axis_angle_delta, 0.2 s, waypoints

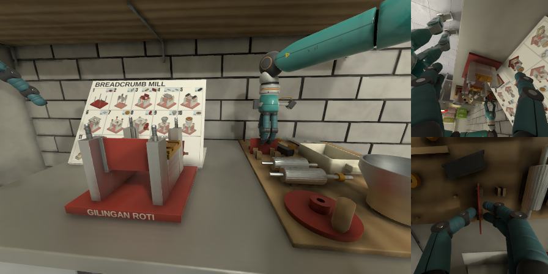R 558 -381 66, -1 0 -100, -91 42 1, 12, tips 0 -15 145, 12 14 147, -12 14 147. L 516 204 195, -5 -42 -91, 99 -13 0, 126, tips 0 75 146, 12 -74 147, -12 -74 147. Base. Head -20 14. Camera 196 -32 187, 91 -33 -24, -34 -94 0

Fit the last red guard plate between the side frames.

right position: 0.0 0.0 0.0; gripper: 0.3; thumb: 0.0 0.5 0.0; index: 0.0 -0.5 0.0; middle: 0.0 -0.5 0.0
left gripper: 12.6; index: 0.0 -0.1 0.0; middle: 0.0 0.1 0.0
base: 0.0 0.0 0.0
